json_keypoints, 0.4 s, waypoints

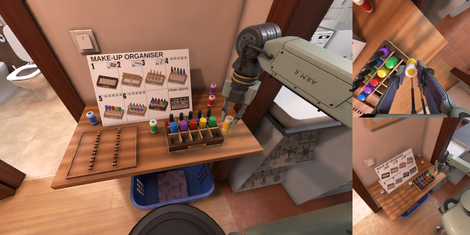R 591 -182 133, 0 -1 -100, -59 -81 1, 28. Base. Camera 238 1 476, 72 1 -70, 1 -100 0
{"arm": {"points": [590.6, -180.3, 252.9, 605.1, -162.5, 132.7, 576.9, -200.8, 133.0]}, "base": [0.0, 0.0, 0.000]}

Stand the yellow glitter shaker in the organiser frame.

{"arm": {"points": [573.9, -82.4, 281.8, 584.5, -66.9, 161.8, 563.0, -98.0, 161.8]}, "base": [-0.1, 0.0, 0.000]}
